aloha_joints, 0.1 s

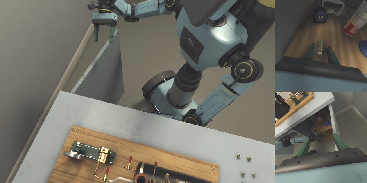R joints 27 45 8 123 -94 91 7, 424 -258 969, 47 65 -59, 64 -72 -29, 76. L joints 36 9 -76 54 -15 -81 -64, 511 206 526, 57 62 -55, 73 -69 -1, 40. Torso joints 154. Camera 618 383 1666, -25 -40 -88, -87 50 2
[0.623, 0.161, -1.322, 0.950, -0.264, -1.420, -1.125, 0.37, 0.473, 0.777, 0.131, 2.155, -1.638, 1.597, 0.116, 0.69, 0.154]

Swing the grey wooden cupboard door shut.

[0.583, 0.147, -1.318, 1.055, -0.284, -1.575, -1.106, 0.37, 0.408, 0.780, 0.186, 2.043, -1.554, 1.605, -0.176, 0.50, 0.154]
